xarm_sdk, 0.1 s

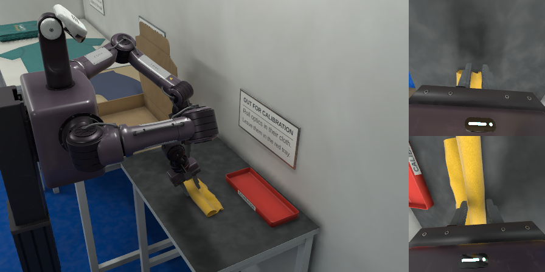R 455 -3 41, 34 2 -94, -94 -4 -34, 39. L 497 168 77, 0 0 -100, 100 4 0, 21. Base. Camera -68 -1209 1049, 37 78 -51, 90 -43 0
right.set_servo_cartesian([454.8, -3.3, 40.9, -160.4, 0.1, -87.6])
right.set_gripper_position(299)
left.set_servo_cartesian([496.7, 167.5, 77.4, -179.8, -0.1, 92.2])
left.set_gripper_position(160)
base.move(0.0, 0.0, 0.0)

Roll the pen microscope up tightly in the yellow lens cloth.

right.set_servo_cartesian([463.0, -18.7, 59.9, -163.8, 0.1, -87.9])
left.set_servo_cartesian([503.7, 142.2, 70.1, -179.9, -0.2, 92.2])
base.move(-0.1, 0.0, 0.0)
